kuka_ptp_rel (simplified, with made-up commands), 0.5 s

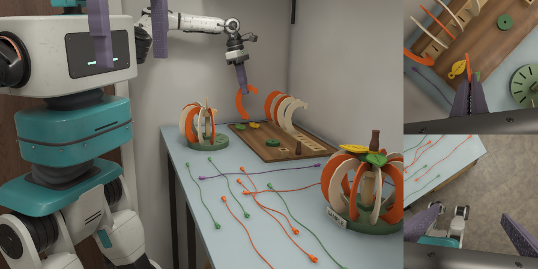R joints 152 34 -123 93 -42 97 -133, 397 -191 404, 0 0 -100, 0 -100 0, 128. L joints 63 120 -74 85 -69 72 -34, 222 709 170, 23 2 -97, 3 -100 -1, 3. Torso joints 357. Base. Camera 770 -661 459, -46 84 -30, 88 47 -2

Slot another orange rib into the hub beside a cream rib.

L: PTP_REL {A1 9.33, A2 17.70, A3 -7.82, A4 19.87, A5 5.04, A6 5.37, A7 -34.36}
L: GRIP(0.3)
